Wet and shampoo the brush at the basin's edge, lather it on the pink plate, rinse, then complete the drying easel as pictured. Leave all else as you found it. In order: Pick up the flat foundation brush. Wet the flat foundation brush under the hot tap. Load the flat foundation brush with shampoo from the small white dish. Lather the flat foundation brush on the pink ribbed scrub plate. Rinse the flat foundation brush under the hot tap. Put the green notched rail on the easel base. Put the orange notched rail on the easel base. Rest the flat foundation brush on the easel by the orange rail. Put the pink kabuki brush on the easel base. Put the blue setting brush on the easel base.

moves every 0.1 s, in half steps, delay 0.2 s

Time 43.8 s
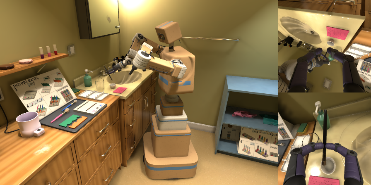C524 R428625643417554509530531590003t500490630i500510630e498554677 L481613612457572554462540417012t500514646i500486647e505564523

R500550506
R500554504
R504546502
R506538500
R506532500
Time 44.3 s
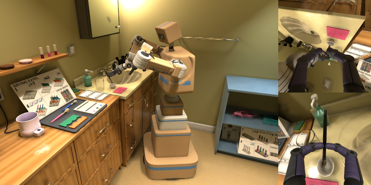C524 R427635644417554510531531590003t500490630i500510630e495561675 L481613612457572554462540417012t500514646i500486647e505564523

R506524500
R504516500
R504510502
R504508504
R504502504
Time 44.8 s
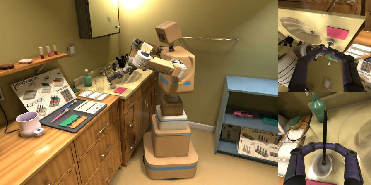C524 R428643644417554509531531590003t500490630i500510630e494566674 L481613612457572554462540417012t500514646i500486647e505564523

R504500504
R502498502
R498498498
R498498496
R498496498
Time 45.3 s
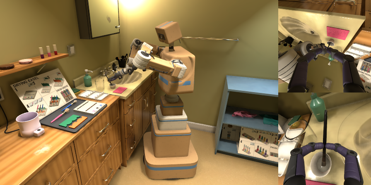C524 R428644644417554509531531590003t500490630i500510630e494567674 L481613612457572554462540417012t500514646i500486647e505564523

R502496502
R504498504
R504498504
hold
hold
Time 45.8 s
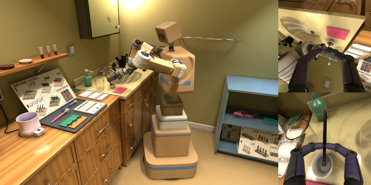C524 R428644644417554509531531590003t500490630i500510630e494567674 L481613612457572554462540417012t500514646i500486647e505564523

hold
R500480504
R498462506 L502498502
R500446504 L500502504
R502440502 L499512508
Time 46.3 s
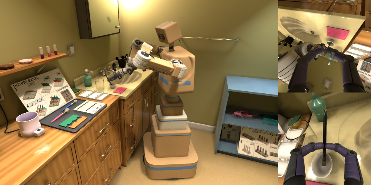C524 R427641644417554509531531590003t500490630i500510630e494564675 L481613612457572554462540417012t500514646i500486647e505564523

R506444494502492498500 L489534517
R511454483506482496500 L480556528
R516474473512468493500e512470527 L478558530
R521494460515456491500e506480532 L484546523
R523502454515450491500t500509495i500485489e501490536 L491530517
